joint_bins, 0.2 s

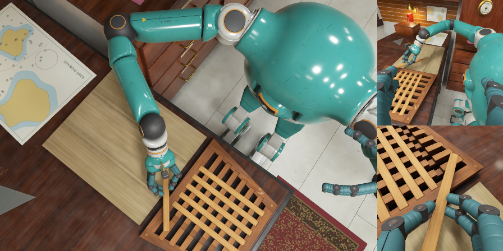R joints 100 74 -71 116 -102 46 -82, 564 -98 853, 40 49 -78, 85 -51 12, 14, tips 0 -16 146, 12 18 146, -12 13 147. L joints 48 66 55 137 -42 87 -85, 267 204 1128, 19 -91 -38, -98 -21 3, 126, tips 0 75 145, 12 -74 147, -12 -74 147. Torso joints 362. Base. Camera 601 21 1836, -23 -19 -95, -64 77 0

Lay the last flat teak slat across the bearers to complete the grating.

130 113 130 106 162 128 76 1 128 128 128 128 128 128 128 128 128 128 128 128 128 128 128 128 255 128 128 128 128 128 128 128 128 128 128 128 128 128
